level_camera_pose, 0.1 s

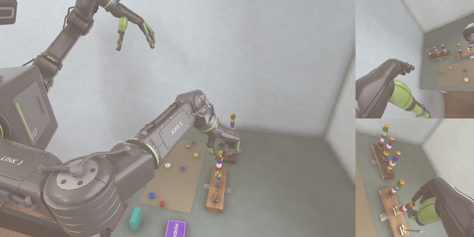R 116 398 507, 0 100 0, 92 0 40, 9, tips 16 30 124, 15 64 126, 6 44 77, -10 41 68, -21 40 61. L -153 105 758, 0 100 0, -97 0 -24, 96, tips 15 12 123, 21 -106 124, 4 -106 125, -13 -107 122, -28 -104 102. Base. Camera 544, -2 47 88, 100 4 0
R529599377500600500592500540009t500500500i500500500m500500500r500500500l500500500 L462526440500600500403500476096t500500500i500500500m500500500r500500500l500500500 B500500500

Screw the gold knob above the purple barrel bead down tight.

R529599377500600500592500540007t489502500i511498500r500500499
